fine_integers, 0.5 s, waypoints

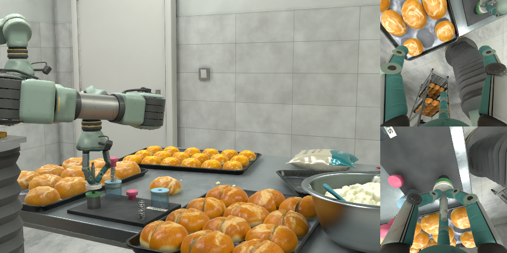R 492 -133 105, -1 0 -100, -58 82 0, 7, tips 0 -12 146, 10 6 147, -10 6 146. L 444 91 320, 0 0 -100, 0 -100 0, 142, tips 0 82 147, 71 -41 147, -71 -41 147. Camera -732 -966 456, 91 38 -13, 39 -92 -1
49167,-13292,10535,9487,-29894,-33,743,0,-1201,14614,1012,610,14678,-986,559,14640,44366,9098,32000,-31407,-12,29,14210,0,8200,14657,7109,-4105,14653,-7109,-4104,14653

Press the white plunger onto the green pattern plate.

49047,-13283,9048,9480,-29896,-35,0,0,-613,14321,212,10,14178,-192,171,14185,44334,9077,31995,-31387,-86,8,14210,0,8202,14656,7109,-4104,14653,-7109,-4103,14653
